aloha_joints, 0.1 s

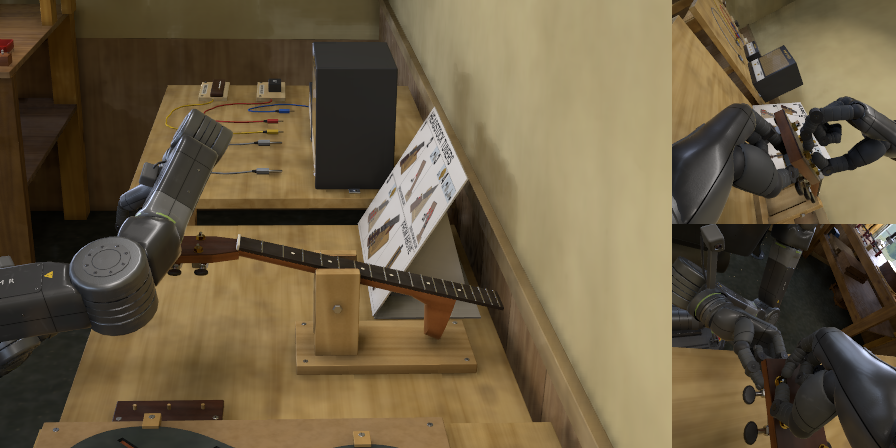R joints 107 14 -73 74 126 -96 -65, 456 16 195, 0 0 -100, -69 72 -1, 1, tips 18 34 106, 19 57 108, 7 43 71, -10 41 63, -22 39 57. L joints 35 2 -69 121 -81 -98 152, 445 17 173, 94 -23 27, -24 -97 1, 5, tips 15 -32 124, 16 -59 126, 7 -45 63, -10 -43 56, -22 -42 51. Torso joints 175. Base. Camera 295 -1468 865, 28 88 -39, 96 -29 2
[0.615, 0.034, -1.205, 2.104, -1.422, -1.717, 2.655, 0.05, 0.015, -0.032, 0.124, 0.016, -0.059, 0.126, 0.007, -0.045, 0.063, -0.010, -0.043, 0.056, -0.022, -0.042, 0.051, 1.867, 0.252, -1.276, 1.293, 2.207, -1.677, -1.136, 0.01, 0.018, 0.034, 0.106, 0.019, 0.057, 0.108, 0.007, 0.043, 0.071, -0.010, 0.041, 0.063, -0.022, 0.039, 0.057, 0.175, 0.000, 0.000, 0.000]

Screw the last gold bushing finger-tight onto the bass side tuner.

[0.616, 0.032, -1.202, 2.108, -1.423, -1.716, 2.651, 0.00, 0.024, -0.051, 0.118, 0.019, -0.042, 0.119, 0.007, -0.045, 0.063, -0.011, -0.043, 0.056, -0.022, -0.042, 0.051, 1.891, 0.421, -1.312, 1.564, 2.059, -1.350, -0.581, 0.00, 0.018, 0.040, 0.104, 0.019, 0.053, 0.106, 0.007, 0.043, 0.070, -0.010, 0.041, 0.062, -0.021, 0.040, 0.056, 0.175, 0.000, 0.000, 0.000]
